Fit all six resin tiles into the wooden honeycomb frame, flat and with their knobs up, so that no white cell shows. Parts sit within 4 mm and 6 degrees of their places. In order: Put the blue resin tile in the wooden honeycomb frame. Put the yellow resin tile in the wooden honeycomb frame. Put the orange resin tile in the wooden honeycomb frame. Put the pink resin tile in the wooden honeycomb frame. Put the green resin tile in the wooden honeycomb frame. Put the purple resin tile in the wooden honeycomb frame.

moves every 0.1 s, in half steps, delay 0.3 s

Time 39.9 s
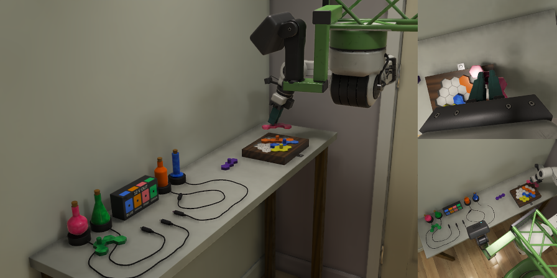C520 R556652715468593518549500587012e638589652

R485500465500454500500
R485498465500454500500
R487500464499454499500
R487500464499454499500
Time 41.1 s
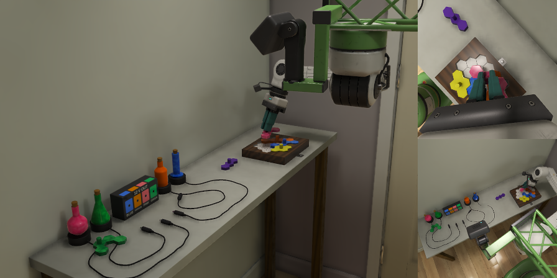C520 R547652694467593484457500590012e633594654

R491500465500454500500
R491500465500456500500
R492500470500460500500
R493504477500468500500
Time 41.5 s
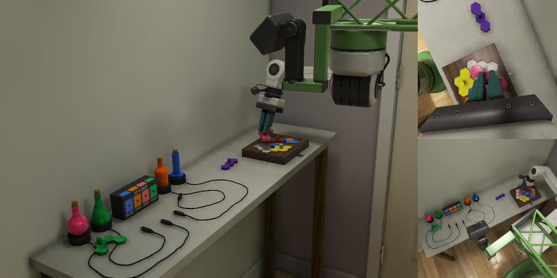C520 R545652687474593474429500571012e628594656

R494508484500478500500
R498508491
R500504497500496500500
hold
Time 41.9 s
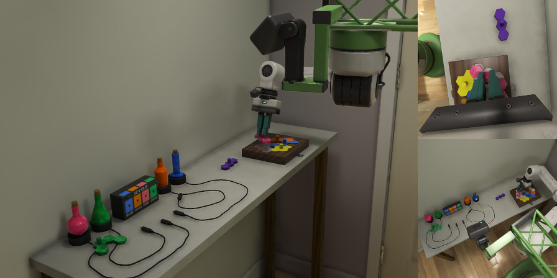C520 R543653680483593468411500546012e623594658

hold
hold
R499508499
R499516499
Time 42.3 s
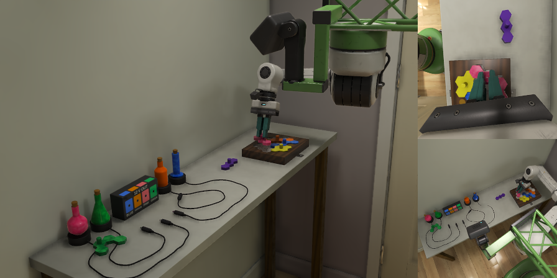C520 R543654680485593467410500543012e623594658

R499520499
R500520500
R501518499
R501514499
R500512500
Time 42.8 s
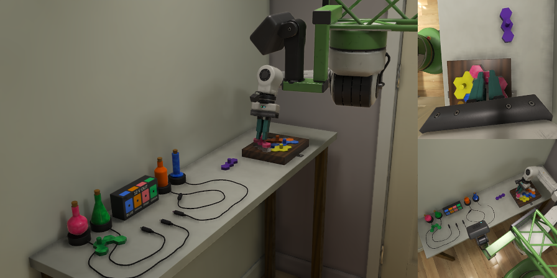C520 R543656679484593467410500543012e623595658

R499510501
R499510501
R500508500
R500506500
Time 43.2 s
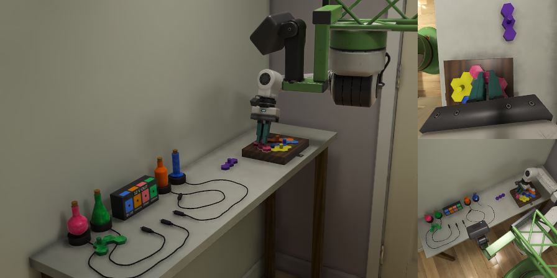C520 R543660679485593467410500543012e623597657

hold
hold
R500502500500500500510
R500502500500500500507
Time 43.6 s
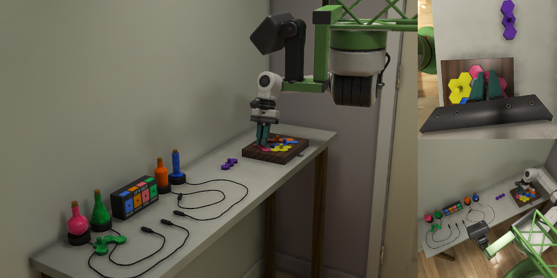C520 R543662680485593467410500543012e622598657

hold
hold
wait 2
R500490497500500500527
R500474497
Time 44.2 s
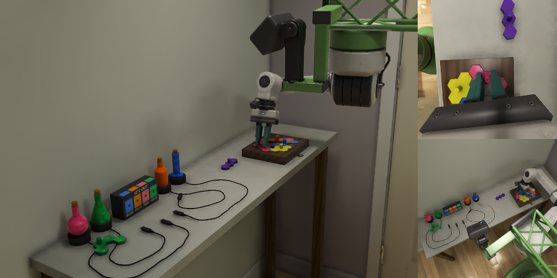C520 R542662680485593467410500543019e622598657

R487462482500506500500
R466464455500514500500
R447476432499520501500
R437490417499524501500
R432498411499528501500
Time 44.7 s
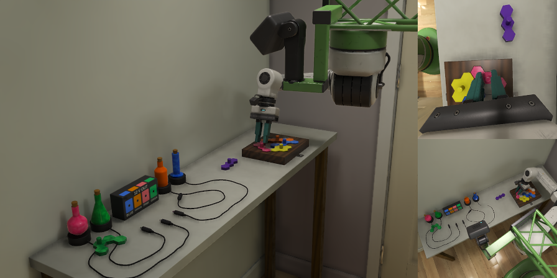C520 R541657677484593468411500546029e623595657

R432500408499528501500
R432500408499528501500e470516505
R432502408499528501500e463516506
R433502410497528503500
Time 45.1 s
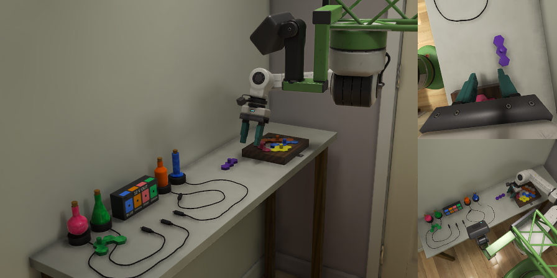C520 R529655662478593470419500559046e621596658

R433502410497528503500
R432500411499528501500
R432500411499528501500
R433500410499528501500
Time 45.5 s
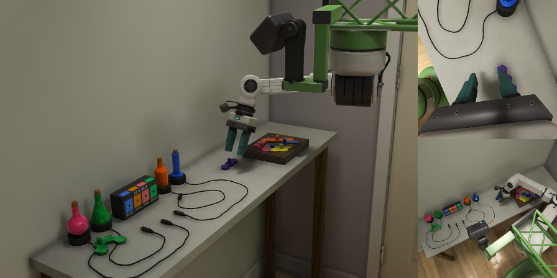C520 R512655640471592475435500576046e610599660

R433502410499528501500
R432500411499528501500
R432500411499528501500e396508488
R433500410500528503500
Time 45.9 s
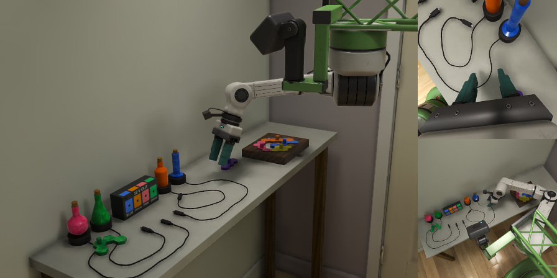C520 R500656624466592480449500586046e598598661

R433502410500528503500
R435500411500528503500
R433500412499528501500
R433502412499528501500
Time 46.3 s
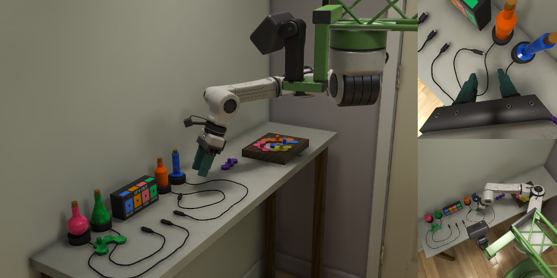C520 R485656605462592487467500595046e575599659

R435502411500528503500
R436502410501528501500
R435500411501528501500
R435500411500528503500
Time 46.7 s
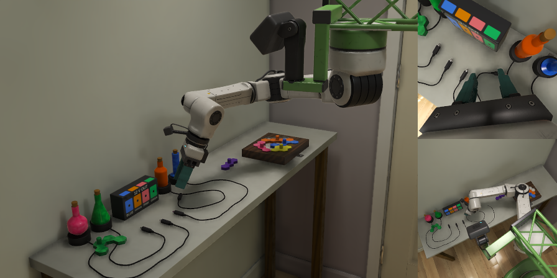C520 R470656586459591494487500599046e551600650

R435500411500528503500
R435500411500528503500
R435500411500526503500
R435500411500526503500
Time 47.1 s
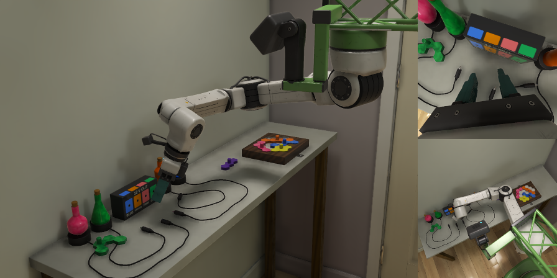C520 R456657567458591503508500600046e529601633

R435500411501528501500
R437502414501528501500
R438502418500524503500
R449504433500520503500
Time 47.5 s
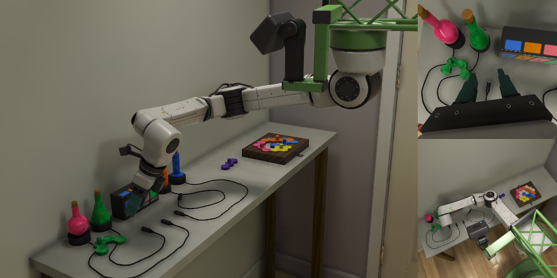C520 R442657549458590512527500596046e513601610

R466506453501514501500
R480506475501508501500
hold
R497500500
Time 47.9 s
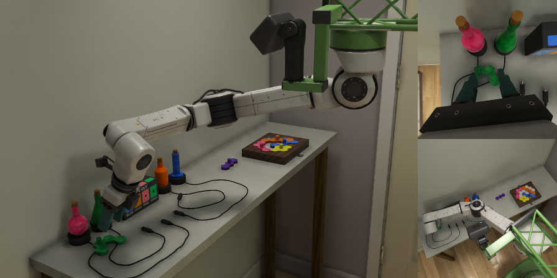C520 R429658530461590521546500589046e504598581

hold
hold
R500500500
hold
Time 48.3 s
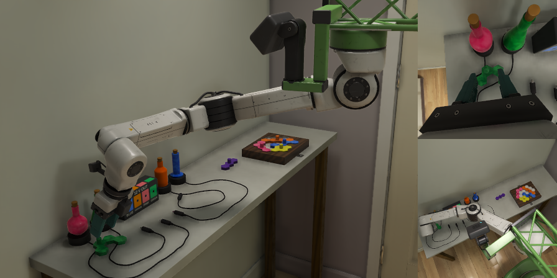C520 R427659528461589522548500588046e503598578

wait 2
R493510504500500500482
R484520506
R483526507
R486526505
R490524504499500501483
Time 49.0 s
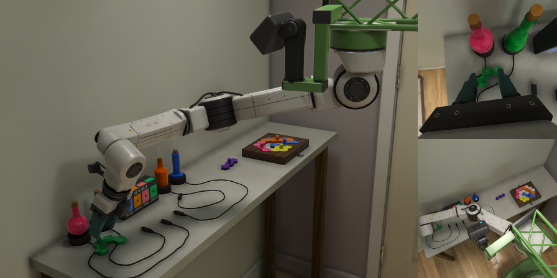C520 R426661529461589522548499588046e503598578

R494520502
R497510503
hold
hold
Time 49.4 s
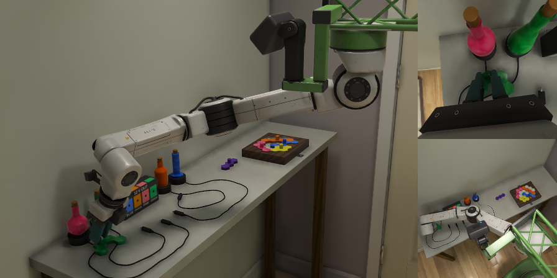C520 R423666530461589521548500588020e504601576

R500500500500500500480
hold
hold
hold
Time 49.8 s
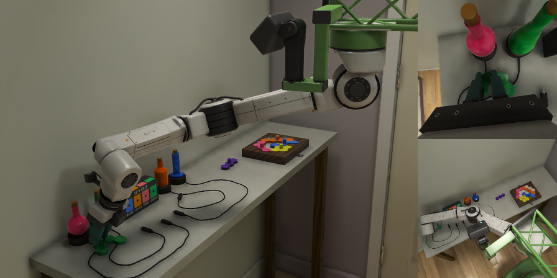C520 R423667530461589521548500588016e504601575

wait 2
R500482500
R501462501
R508440509
R516432521
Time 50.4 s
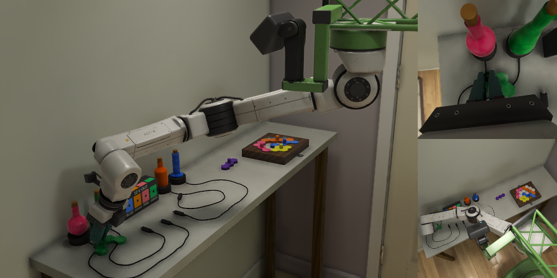C520 R423667530461589521548500588012e504601575

R535444546
R554464570
R566484586501498499500e530512615
R570496591
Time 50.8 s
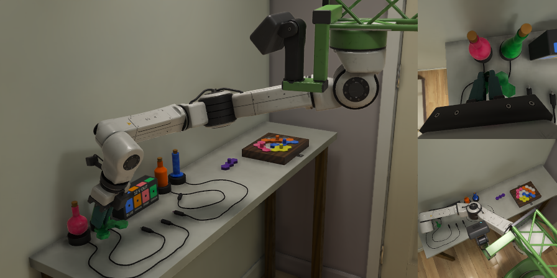C520 R425655533460589521548500588012e503596581

R571502592
R572500594
R572502594499498499500
R572502594
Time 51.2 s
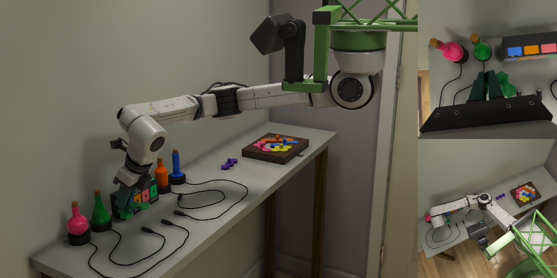C520 R439651551460589521547500588012e509597603

R571500592
R571500592
R571502592501500499500
R572502594501498499500
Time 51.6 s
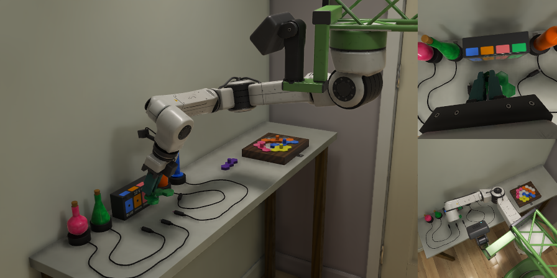C520 R454651570460589520546501589012e521599625

R571500592
R571500592
R571500592
R571500592500498500500
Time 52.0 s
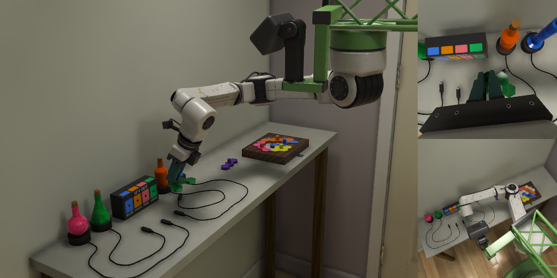C520 R469652590460589520545500589012e539599643

R571498592
R571500592
R570500591
R570498591500498500500
